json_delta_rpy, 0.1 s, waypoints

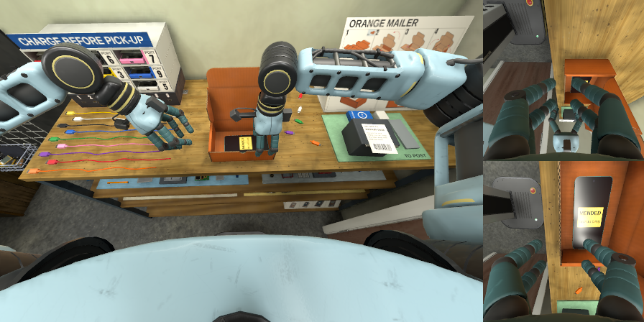R 399 -70 955, 1 0 -100, 100 3 1, 58, tips 19 -38 131, 19 36 131, -19 37 131, -19 -36 131. L 384 150 1002, 1 -50 -86, 100 2 0, 22, tips 19 19 131, 19 -19 131, -19 -19 131, -19 19 131. Base. Camera 119 0 1352, 48 -1 -88, -2 -100 0

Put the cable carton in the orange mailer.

{"right": {"position": {"x": -9.5, "y": -40.4, "z": -1.5}, "rotation": {"roll": -0.1, "pitch": 0.3, "yaw": -0.5}, "grip": 0.49, "thumb": {"thumb_x": 0.0, "thumb_y": 3.7, "thumb_z": -0.2}, "index": {"index_x": 0.0, "index_y": -4.6, "index_z": -0.9}, "middle": {"middle_x": 0.0, "middle_y": -5.1, "middle_z": -0.9}, "ring": {"ring_x": 0.0, "ring_y": 5.1, "ring_z": -0.9}}, "left": {"position": {"x": 0.2, "y": 0.2, "z": -0.1}, "rotation": {"roll": 0.1, "pitch": -0.2, "yaw": 0.0}, "grip": 0.20, "thumb": {"thumb_x": 0.0, "thumb_y": 0.1, "thumb_z": 0.0}, "index": {"index_x": 0.0, "index_y": -0.4, "index_z": 0.1}, "middle": {"middle_x": 0.0, "middle_y": 0.3, "middle_z": -0.2}, "ring": {"ring_x": 0.0, "ring_y": 0.1, "ring_z": 0.0}}, "base": {"forward": -0.4, "left": 0.4, "turn_left": 0.0}}
